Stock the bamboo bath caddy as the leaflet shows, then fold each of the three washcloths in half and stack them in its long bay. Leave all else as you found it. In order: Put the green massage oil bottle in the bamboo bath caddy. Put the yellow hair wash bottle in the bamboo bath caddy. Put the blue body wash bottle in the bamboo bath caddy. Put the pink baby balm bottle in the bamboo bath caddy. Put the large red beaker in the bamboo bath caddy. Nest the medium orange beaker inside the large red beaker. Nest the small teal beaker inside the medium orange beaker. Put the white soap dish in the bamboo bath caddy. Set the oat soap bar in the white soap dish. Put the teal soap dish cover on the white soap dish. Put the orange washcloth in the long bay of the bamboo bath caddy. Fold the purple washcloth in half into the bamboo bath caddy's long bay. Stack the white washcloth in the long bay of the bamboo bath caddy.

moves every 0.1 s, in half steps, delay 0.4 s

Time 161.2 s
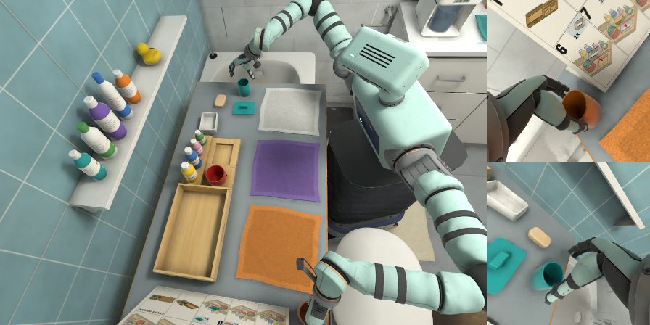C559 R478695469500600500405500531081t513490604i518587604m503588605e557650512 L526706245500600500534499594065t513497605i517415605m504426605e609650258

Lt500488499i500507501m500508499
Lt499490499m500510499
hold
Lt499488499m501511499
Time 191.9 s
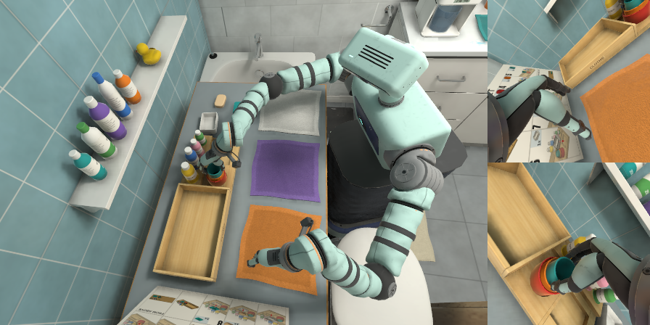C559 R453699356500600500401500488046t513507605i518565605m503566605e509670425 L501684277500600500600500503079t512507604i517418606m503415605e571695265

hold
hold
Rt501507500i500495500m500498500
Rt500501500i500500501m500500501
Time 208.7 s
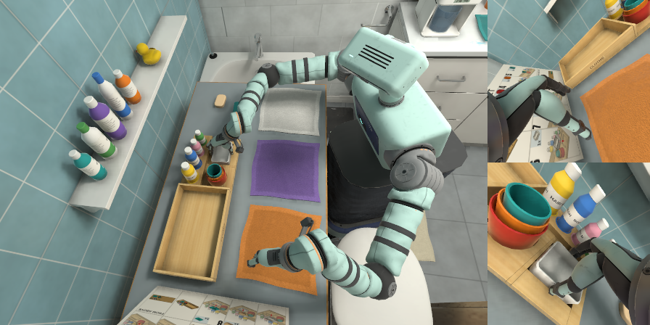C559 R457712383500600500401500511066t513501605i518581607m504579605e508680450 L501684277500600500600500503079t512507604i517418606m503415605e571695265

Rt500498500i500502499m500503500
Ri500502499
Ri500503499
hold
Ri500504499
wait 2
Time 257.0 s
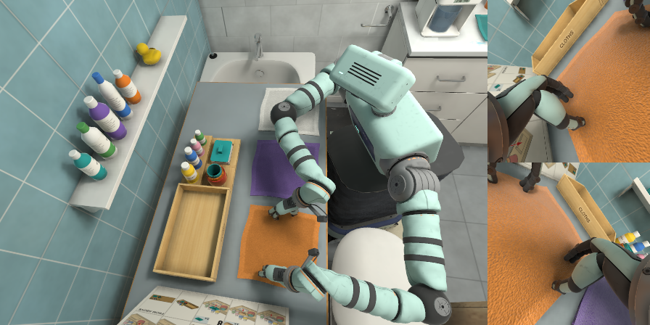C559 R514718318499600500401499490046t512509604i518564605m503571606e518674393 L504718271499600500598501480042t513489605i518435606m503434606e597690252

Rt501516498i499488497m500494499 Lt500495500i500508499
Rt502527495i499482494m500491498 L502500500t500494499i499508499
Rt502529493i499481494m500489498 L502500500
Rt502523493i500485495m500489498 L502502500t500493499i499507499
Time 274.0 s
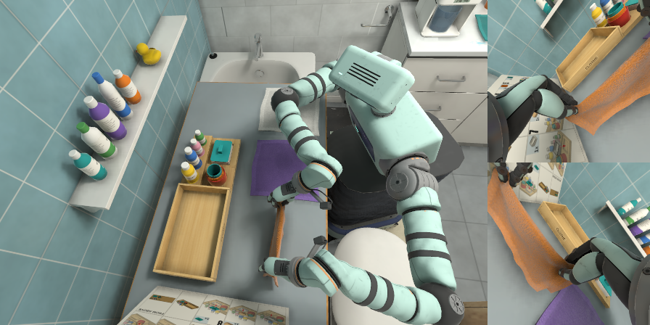C559 R510691319491600500401491489002t514532603i517547605m504548604e520658395 L503689272490599501598510486001t511467605i517456606m504452604e595676252

hold
hold
hold
hold
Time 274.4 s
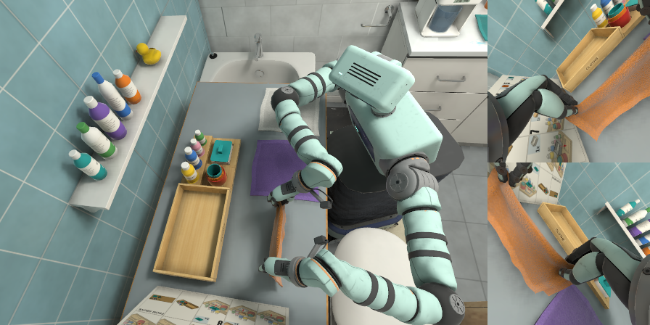C559 R510691320490600500401490488002t513532603i517547605m504547604e520658395 L503688272490599501598510486001t511467605i517456606m504452604e596676252

hold
hold
hold
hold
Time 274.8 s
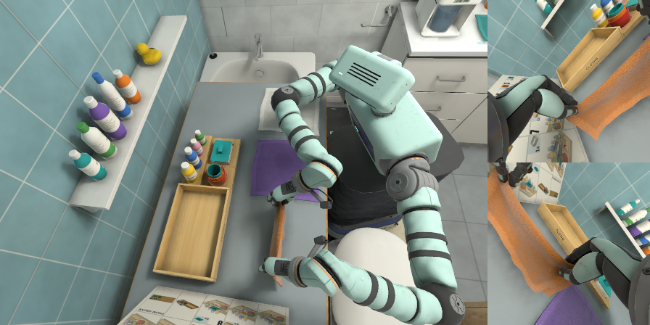C559 R510691319490600500401490488002t513532603i517547605m504547604e520658395 L503688272490599501598510486001t511467605i517456606m504452604e596676252

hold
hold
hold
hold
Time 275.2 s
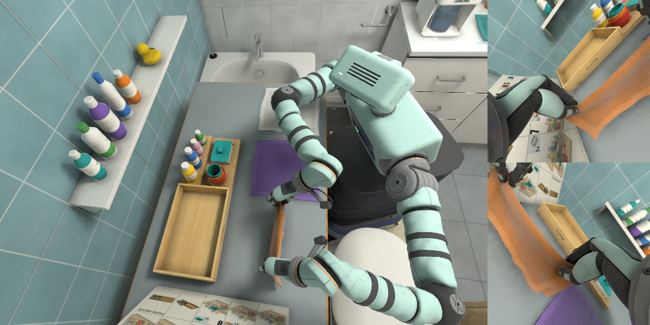C559 R510691319490600500401490488002t513532603i517547605m504547604e520658395 L503688272490599501598510486001t511467605i517456606m504452604e596676252

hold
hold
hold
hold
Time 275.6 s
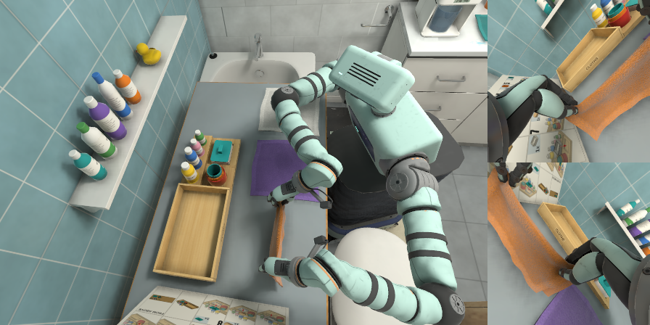C559 R510691319490600500401490488002t513532603i517547605m504547604e520658395 L503688272490599501598510486001t511467605i517456606m504452604e596676252

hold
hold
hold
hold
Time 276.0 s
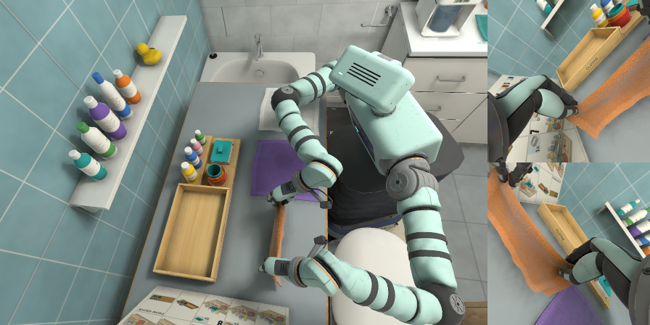C559 R510691319490600500401490488002t513532603i517547605m504547604e520658395 L503688272490599501598510486001t511467605i517456606m504452604e596676252

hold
R498492504498500502500 L496492504500500502500
R490488506498498504500 L490488506502498506500
R480482510498498508500 L480482510502498510500
R472476512498496512500 L472476512500500512500
R466472513498496514500 L468472511500498512500
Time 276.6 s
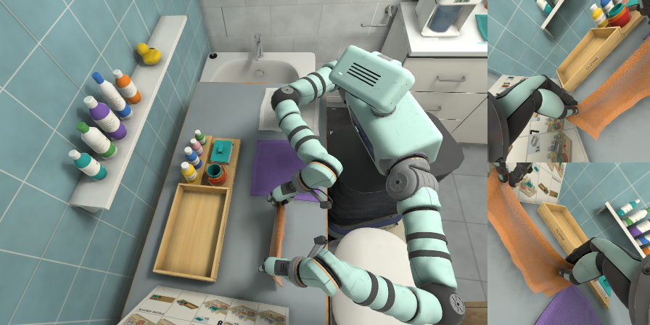C559 R510691319490600500401490488002t513532603i517547605m504547604e520658395 L503688272490599501598510486001t511467605i517456606m504452604e596676252

R464472513498496514500t501512496 L466472511502498514500
R464472513498496514500 L466472511502498516500
R466474513498496514500 L466472511502498514500
R466474513498496514500 L466472513502498514500
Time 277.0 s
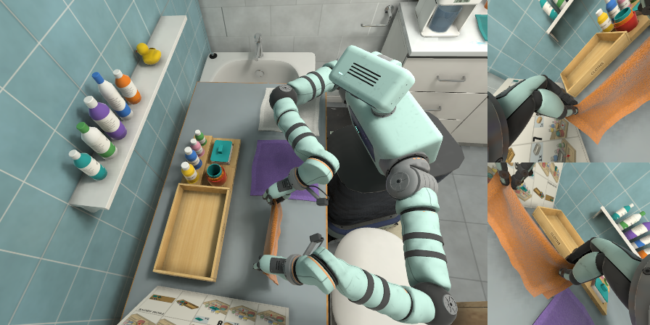C559 R506688320486599498402486487002t513533603i517547605m504547604e518658397 L499686273485599502598515486001t511467605i517456606m504452604e592677252

R464472513498496514500 L466472513502498516500
R464474513498496514500 L464476511502498516500
R464478513498496514500 L464478511500498514500
R462486511496496512500 L462484509500500512500
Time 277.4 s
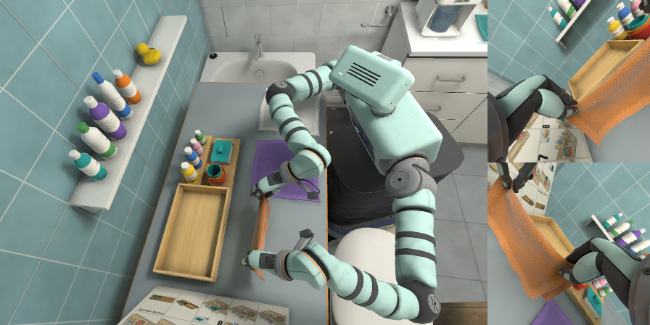C559 R498683323476597496404476484002t513533603i517547606m504548604e515658401 L491681275475597503596525488001t511467605i517456606m504452604e585679254

R458490511496498510500 L460490509500500510500
R458494509498500510500 L458494509502500510500
R458498509498500510500 L456494509502500512500
R456498509498500510500 L456498509500500512500
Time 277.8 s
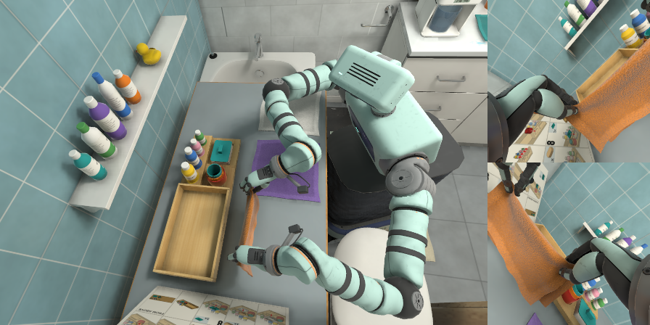C559 R488677325465593494408465481002t513533603i517548606m504548604e513658406 L481675278464593504593536490001t511467605i517455606m504452604e578682256

R456498509498500510500 L456498509500500510500
R458498509498500510500 L458498507500500510500
R456498511498500510500 L458496507500498510500
R456498511496500510500 L456496509500498510500
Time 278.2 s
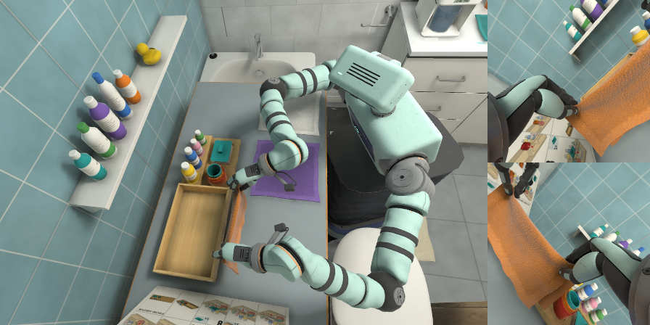C559 R478676327458591492411458481002t513533603i517548606m504548604e510660409 L471674280457590505590543490001t511467605i517455606m504452604e570685260

R458498509496500510500 L456498509500500510500
R458498509498500510500 L458498509500500510500
R458498509498500510500 L458496509502500510500
R456498509498500510500 L456498509502500510500
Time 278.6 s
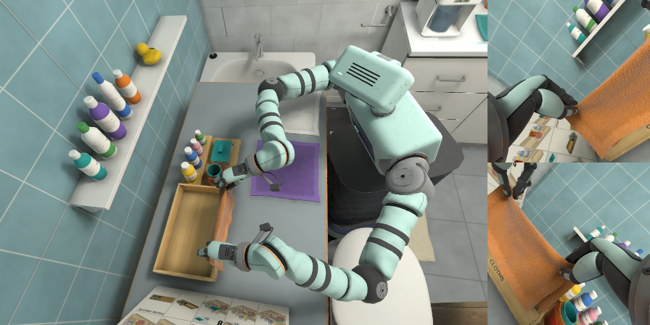C559 R468676328453588491414452482002t513533603i517548606m504548604e509662411 L462674281452587505587549490001t511467605i517455606m504452604e562687264

R456498509498500508500 L456498509500500512500
R458498511498500508500 L456498507500498512500
R458498511498500510500 L458496507500498510500
R456498509496500510500e502502500 L458496509500500510500
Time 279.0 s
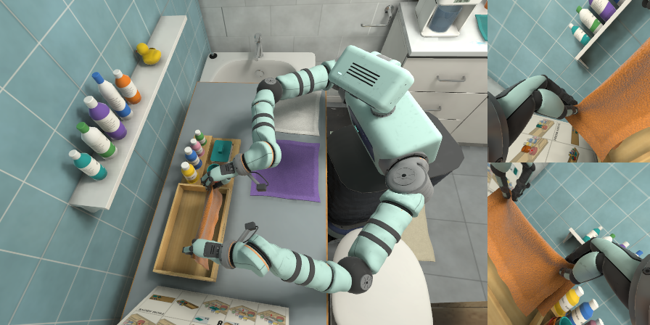C559 R457677330446584489418445483002t513534603i517548606m504548604e508664413 L450675283445584506583555491001t511467605i517455606m504452604e555689269

R458498509496500510500 L458498509500500510500
R462502509498500510500 L462502509502500510500
R466512509498498508500 L466510509500500508500
R470520507 L470518507500498506500
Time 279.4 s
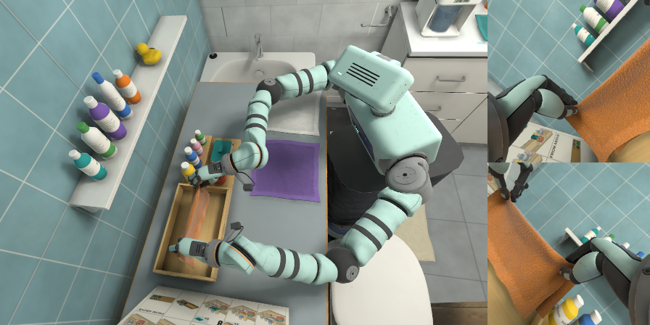C559 R446677331441580489422440483002t513534603i517548606m504548604e507665414 L439675284439579507579561491001t511467605i517455606m504452604e549689276

R476528508500500502500 L476526506
R482532506 L482532506
R486532506 L486532506
R492526506 L492524504
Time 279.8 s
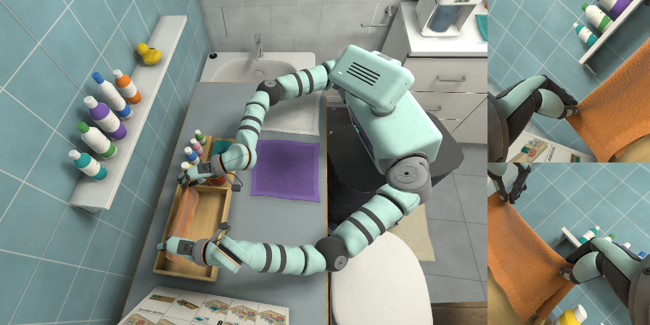C559 R437679333436576487426434484002t513534603i517548606m504548604e507666414 L430676285434575507575566491000t511467605i517455606m504452604e543688283

R496514504 L498514506
R500504504 L502502504
hold
hold
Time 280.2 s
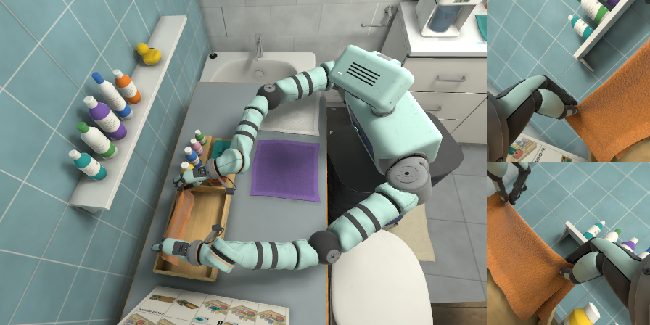C559 R432685333435575487427434484002t513534603i517548606m504548604e507670412 L425683286433574507574567492000t511467605i517455606m504451604e540689287

L506496504
hold
hold
hold
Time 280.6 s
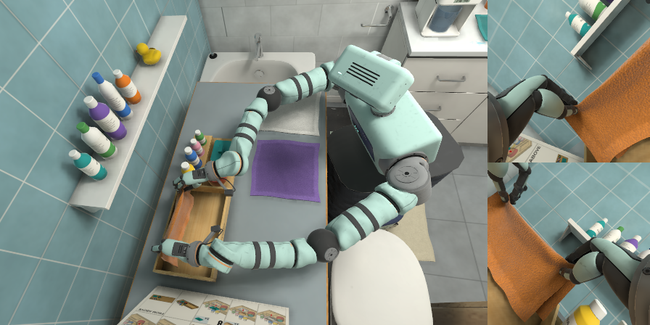C559 R431688333435575487427434484002t513534603i517548606m504548604e507672412 L423686286433574507574567492000t511467605i517455606m504451604e539689288

hold
hold
L506496504
L508496506
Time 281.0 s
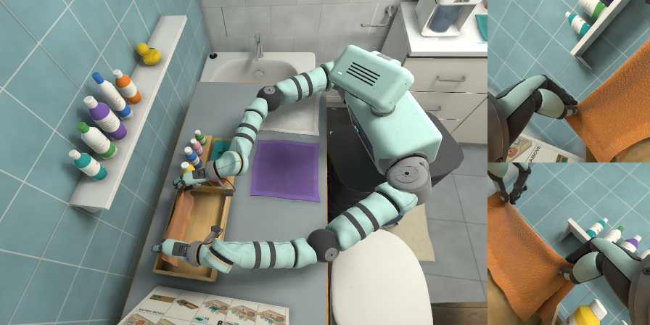C559 R430689333435575487427434484002t513534603i517548606m504548604e507672412 L423686286433574507574567492000t511467605i517455606m504451604e540690288

hold
hold
hold
hold
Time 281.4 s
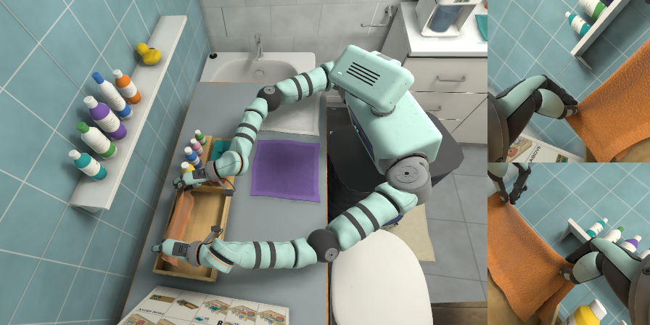C559 R430688333435575487427434484002t513534603i517548606m504548604e507672412 L423686286433574507574567492000t511467605i517455606m504451604e540690288

hold
hold
hold
hold
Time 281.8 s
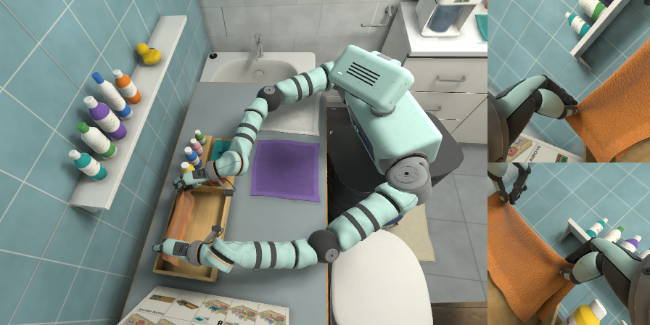C559 R431688333435575487427434484002t513534603i517548606m504548604e507672412 L424686286433574507574567492000t511467605i517455606m504451604e540690287

hold
hold
hold
hold
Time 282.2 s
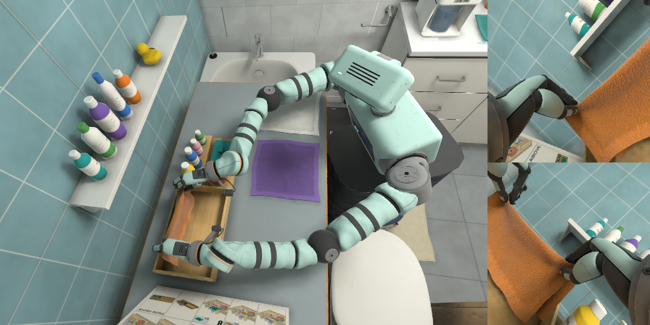C559 R430688333435575487427434484002t513534603i517548606m504548604e507672412 L424686286433574507574567492000t511467605i517455606m504451604e540690287

hold
hold
R506490504 L508488502
R510480502 L512480500
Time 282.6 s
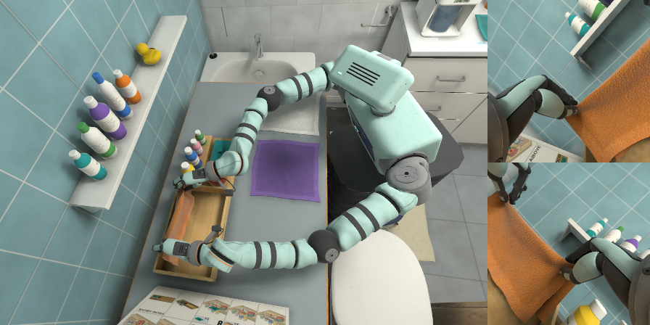C559 R430688333435575487427434484002t513534603i517548606m504548604e507672412 L424686286433574507574567492000t511467605i517455606m504451604e540690287

R516466498 L518470498500500498500
R520456496498500498500e504476490 L522460496500498496500
R526454496 L526456494500498496500
R530456497500500496500 L530458497
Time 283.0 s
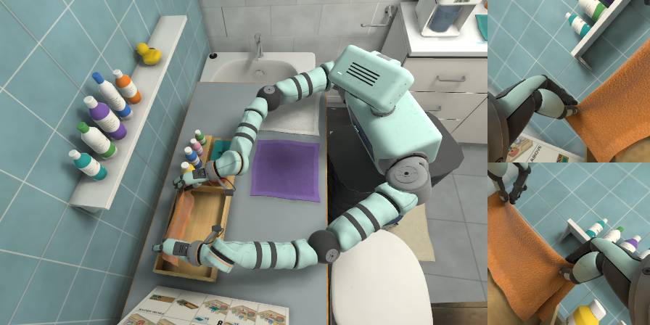C559 R431688333435575487427434484002t513534603i517548606m504548604e507672412 L424686286433574507574567492000t511467605i517455606m504451604e540690287

R534464495502502494500 L536466495498500496500
R542476495502500492500 L542478495498500492500
R548486495500500492500 L548486495500500490500
R552492497502500492500 L552492497500500490500
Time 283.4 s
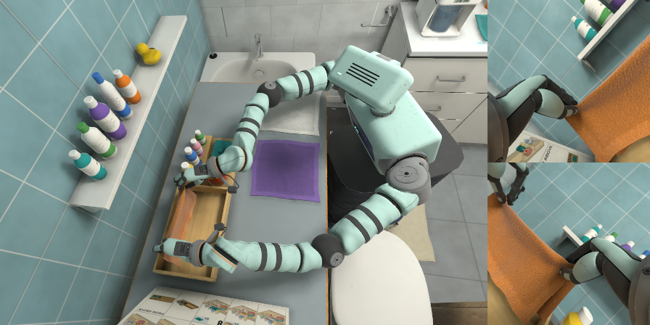C559 R435679332436576486426435485002t513534603i517548606m504548604e508667412 L429678284435576506576565493000t511467605i517455606m504451604e542688284

R554494497502500490500 L554496497498500490500
R554496495502500490500e504494494 L554496497498500490500
R554498495502500490500e504494492 L554496495500500490500
R554496495502500490500e504498490 L556496495500500490500
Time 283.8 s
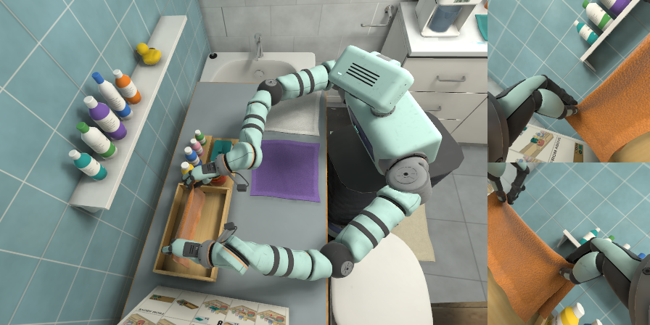C559 R444675330441579487422439484002t513534603i517548606m504548604e508664412 L438674283440580505579561493001t511467605i517455606m504452604e546688278

R554496495502500490500e506496488 L554496497500502490500
R554494495502500490500 L554494497498502488500
R554494495502500490500 L554494495498500488500
R554498497502500490500 L554496495500500490500
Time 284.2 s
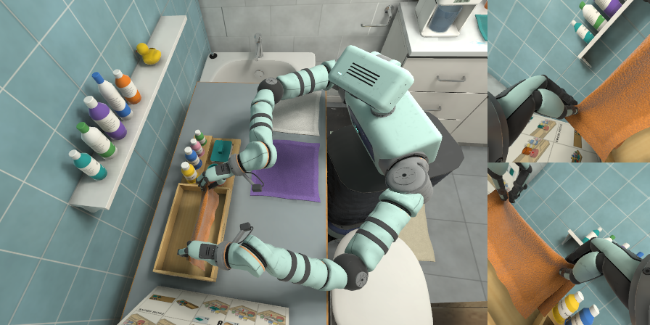C559 R455675329446583489418445483002t513534603i517548606m504548604e509663412 L448674281445583505583555493001t511467605i517455606m504452604e554689271

R550500497502500490500 L550500497500500490500
R544506497502500490500 L544506497500500490500
R534518499 L532516499500500492500
R522530500500502496500 L522528498
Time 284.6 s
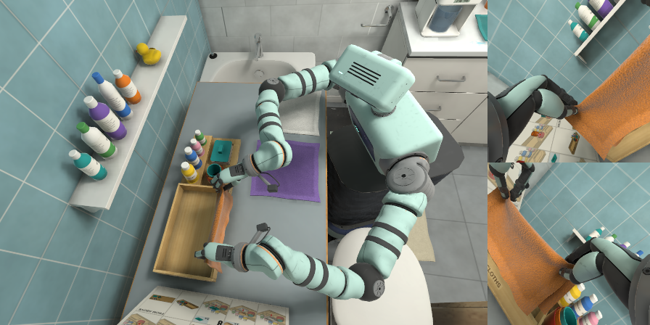C559 R468675327453588490414452482002t513533603i517548606m504548604e510662410 L461674279452588504587548492001t511467605i517456606m504452604e562687265

R510538500 L510538500e510530498
R504540502 L504540502
R502532504 L502532502
R502518504 L502518504
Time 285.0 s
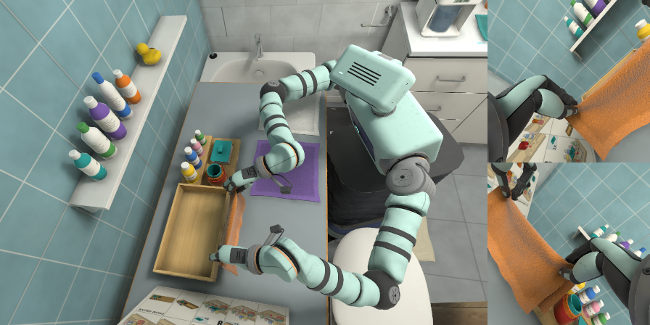C559 R476677325457590491412456482002t513533603i517548606m504548604e511663408 L469676278457590504590543492001t511467605i517456606m504452604e569686260

R504508502
L502498502
hold
hold
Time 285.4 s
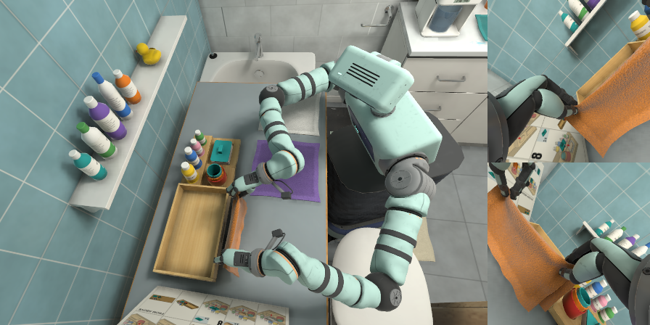C559 R477687325458591491411458482002t513533603i517548606m504548604e510667408 L471686278458591504590542492001t511467605i517456606m504452604e572692259

R502496504
hold
hold
hold
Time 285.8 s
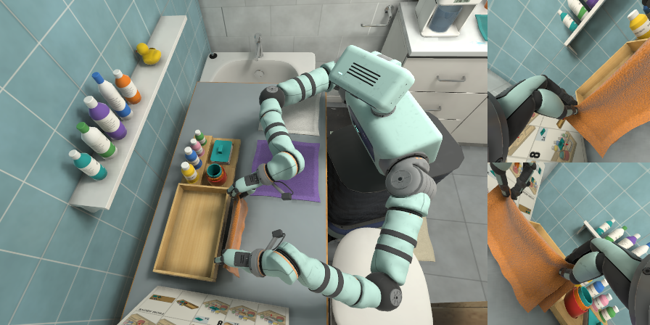C559 R477688325459591491411458482002t513533603i517548606m504548604e510668408 L471687278458591504590542492001t511467605i517456606m504452604e572693259

L500496502
hold
L500496502
hold
hold
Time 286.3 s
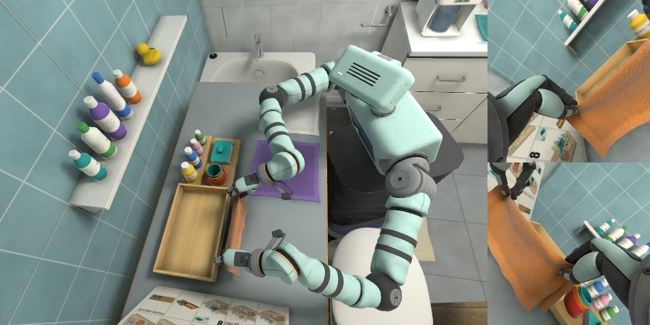C559 R477688325459591491411458482002t513533603i517548606m504548604e510668408 L471686278458591504590542492001t511467605i517456606m504452604e572692259

hold
hold
hold
hold
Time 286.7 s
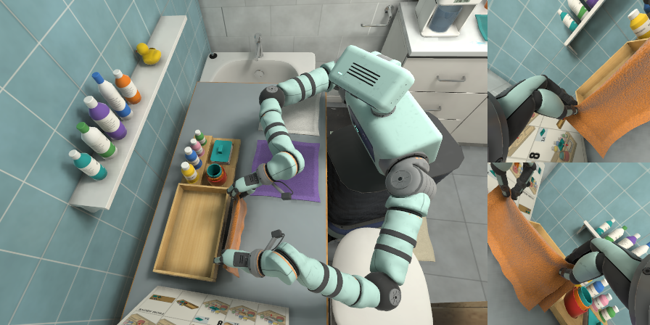C559 R477688325459591491411458482002t513533603i517548606m504548604e510668408 L470687278458591504590542492001t511467605i517456606m504452604e572693259

hold
Le508474492
Le518450484
Le518446486
Le512450492
Le508460496
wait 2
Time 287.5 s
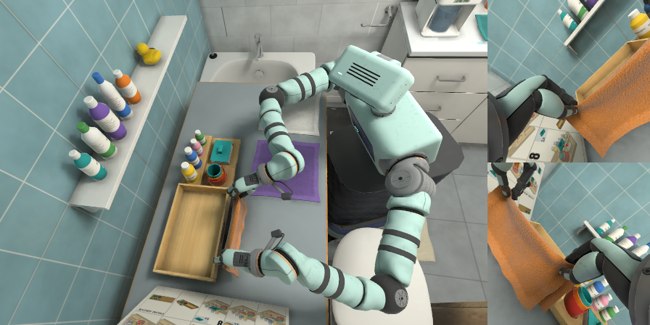C559 R477688325459591491411458482002t513533603i517548606m504548604e510668408 L470687278458591504590542492001t511467605i517456606m504452604e575687257

hold
hold
hold
R498498504 L498498504
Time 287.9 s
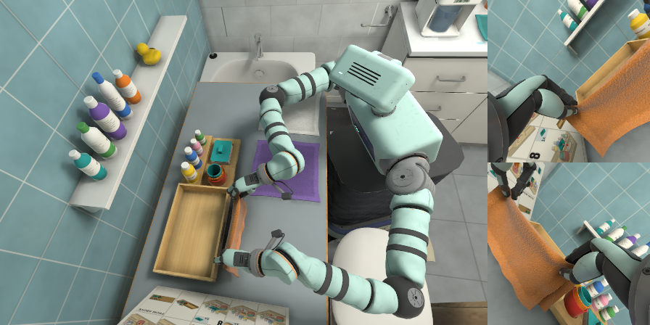C559 R477688325459591491411458482002t513533603i517548606m504548604e510668408 L470686278458591504590542492001t511467605i517456606m504452604e578678256

R492500504500498502500 L494500504
R484504506500498504500 L486504504500500504500
R478506508498500504500 L478508506
R476508508498500504500 L474510508500500504500
R474510508500500506500e496504504 L474508508498500506500
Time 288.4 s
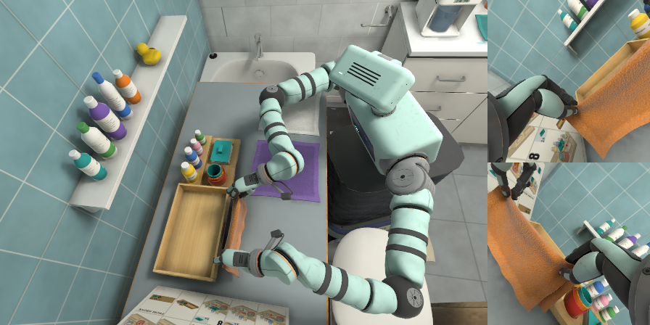C559 R476688325458591491411457482002t513533603i517548606m504548604e510668408 L470687278458591504590542492001t511467605i517456606m504452604e577678256

R474508508500500506500e498502504 L474508506500500506500
R474508508498500506500 L474508506500500506500
R474508508 L474508506500500506500
R474510508498500504500 L474510508500500506500
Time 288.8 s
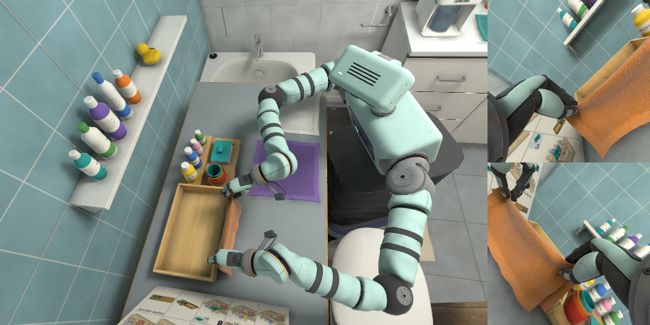C559 R471690326456589491413455482002t513533603i517548606m504548604e509670409 L464689279455589504589545492001t511467605i517456606m504452604e574681257

R472508506498500506500 L472508508500500506500
R472508508 L472508506
R474508508500500504500 L474508506500500504500
R474508508 L474508508
